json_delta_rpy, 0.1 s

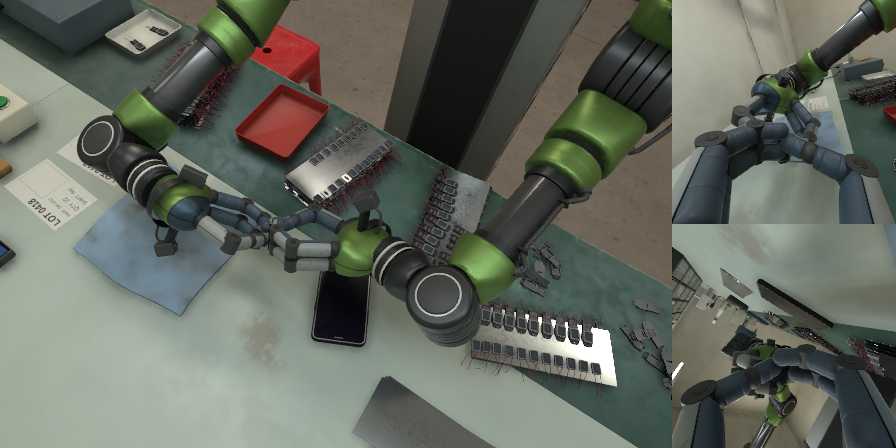R 403 -63 91, -34 88 -34, -66 -48 -58, 0, tips 0 -11 130, 12 -1 127, -12 11 132. L 394 -60 114, 34 -94 -6, -88 -29 -37, 0, tips 0 6 129, 12 -4 130, -12 -4 130. Camera 637 151 621, -49 -25 -84, -56 82 9

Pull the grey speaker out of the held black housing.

{}
